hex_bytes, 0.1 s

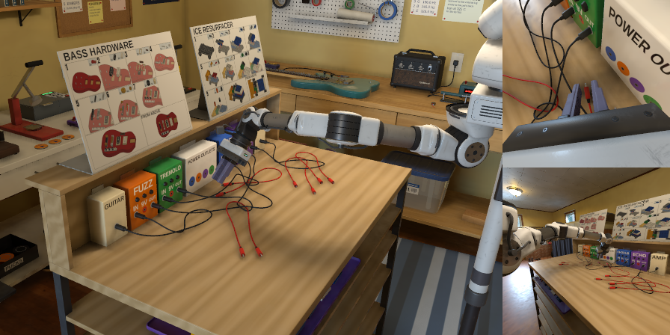R -84 686 1514, -49 79 -36, -60 -1 80, 20. Base. Camera 1600, 1 39 92, 100 -3 0

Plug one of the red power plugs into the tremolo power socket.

7D1801843800800800D15800800800
